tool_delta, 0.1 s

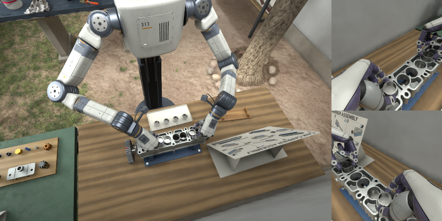R -21 783 275, 41 87 29, 59 0 -81, 17, tips 14 25 124, 15 68 125, 7 45 63, -10 43 56, -22 42 51. L 148 784 314, -50 86 7, 14 0 99, 17, tips 15 -25 124, 15 -68 125, 6 -45 62, -10 -42 56, -22 -42 51. Base. Camera 950, 1 87 49, 100 -1 0

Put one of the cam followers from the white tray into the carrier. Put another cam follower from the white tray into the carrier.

R498500503500500500485t501514496i502487496m500500500r500500500l501500500 L498500503500500500485t502485497i502513497m500501501r500500500l501500500 B500500500
